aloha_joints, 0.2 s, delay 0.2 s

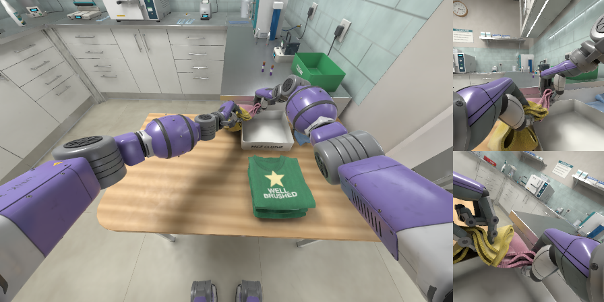R joints 84 11 -24 39 50 -49 -29, 745 -144 879, 16 12 -98, 87 45 20, 0, tips 16 37 124, 16 58 125, 7 45 62, -10 43 55. L joints 87 19 -86 69 -10 -20 119, 683 -63 887, 34 -62 -71, -90 -1 -43, 0, tips 13 -38 123, 16 -58 124, 7 -45 63, -10 -43 55. Torso joints 434. Base. Head 0 52. Camera 161 0 1310, 62 0 -78, 0 -100 0
[1.526, 0.334, -1.502, 1.197, -0.181, -0.349, 2.083, 0.00, 0.013, -0.038, 0.123, 0.016, -0.058, 0.124, 0.007, -0.045, 0.063, -0.010, -0.043, 0.055, 1.467, 0.199, -0.427, 0.672, 0.867, -0.861, -0.507, 0.00, 0.016, 0.037, 0.124, 0.016, 0.058, 0.125, 0.007, 0.045, 0.062, -0.010, 0.043, 0.055, 0.434, 0.000, 0.000, 0.000, -0.002, 0.902]

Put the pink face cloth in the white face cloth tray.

[1.542, 0.292, -1.538, 1.175, -0.194, -0.370, 2.139, 0.00, 0.017, -0.052, 0.118, 0.018, -0.045, 0.120, 0.007, -0.045, 0.063, -0.010, -0.043, 0.056, 1.428, 0.242, -0.404, 0.727, 0.897, -0.866, -0.536, 0.00, 0.017, 0.051, 0.118, 0.019, 0.043, 0.119, 0.007, 0.045, 0.063, -0.010, 0.042, 0.056, 0.433, 0.000, 0.000, 0.000, -0.001, 0.902]
